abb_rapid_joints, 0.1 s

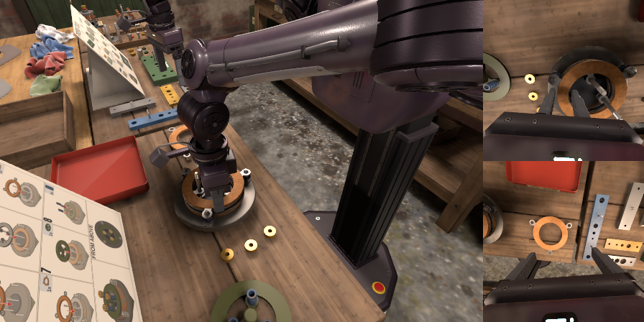R joints 153 57 -141 111 -85 29 -60, 427 -335 202, 0 1 -100, 19 -98 -1, 110. L joints 117 15 -118 100 -65 22 -19, 464 39 82, 0 0 -100, -20 -98 0, 31. Torso joints 692. Base. Camera 574 424 537, -30 -68 -66, -90 44 -5
T_ROB_R: MoveAbsJ [152.7,57.1,-141.5,111.1,-84.7,29.3,-60.0], vmax, fine, tool0;
T_ROB_R: g_MoveTo 110.0;
T_ROB_L: MoveAbsJ [116.6,15.0,-118.4,99.6,-65.1,21.9,-18.7], vmax, fine, tool0;
T_ROB_L: g_MoveTo 31.3;
Set_torso [692.0];
Set_base [0.0,0.0,0.0];

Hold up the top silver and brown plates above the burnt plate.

T_ROB_L: MoveAbsJ [115.8,15.0,-118.7,99.6,-64.6,20.9,-18.5], vmax, fine, tool0;
